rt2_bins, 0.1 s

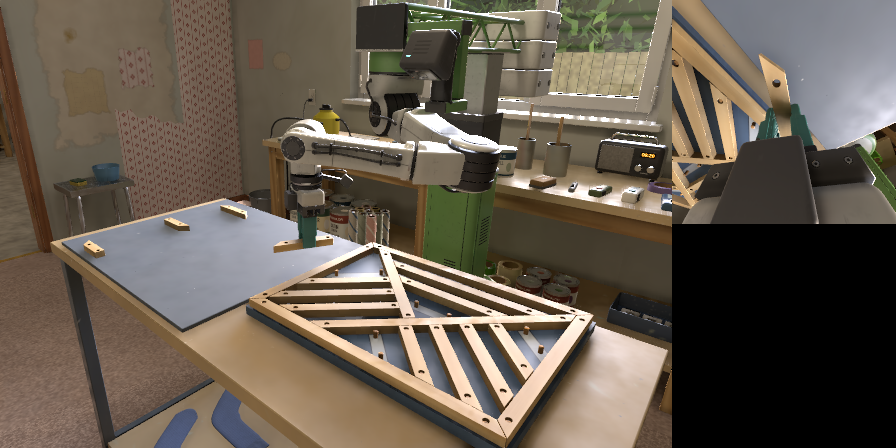R 674 22 84, 0 0 -100, -45 -89 0, 21. Base. Camera 1324 698 468, -69 -63 -35, -67 74 0

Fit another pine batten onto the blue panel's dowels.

0 121 148 127 129 128 111 255 128 128 128
